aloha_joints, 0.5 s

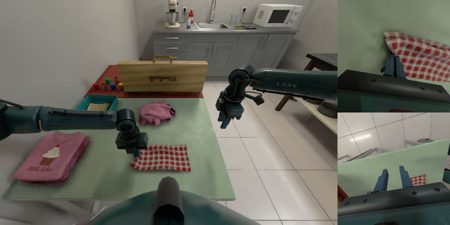R joints 98 46 -107 97 -86 78 -40, 482 -223 942, 0 1 -100, -100 0 0, 30. L joints 81 38 -107 107 76 -70 73, 403 136 829, 0 -1 -100, 0 -100 1, 4. Torso joints 411. Base. Head 0 43. Camera 112 0 1344, 73 0 -68, 0 -100 0
[1.407, 0.658, -1.863, 1.873, 1.321, -1.227, 1.273, 0.03, 1.705, 0.799, -1.867, 1.696, -1.495, 1.356, -0.696, 0.28, 0.411, 0.000, 0.000, 0.000, -0.001, 0.752]

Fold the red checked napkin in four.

[1.482, 0.543, -1.835, 1.873, 1.386, -1.350, 1.362, 0.04, 1.699, 0.798, -1.871, 1.694, -1.500, 1.349, -0.696, 0.28, 0.415, 0.000, 0.000, 0.000, -0.001, 0.752]
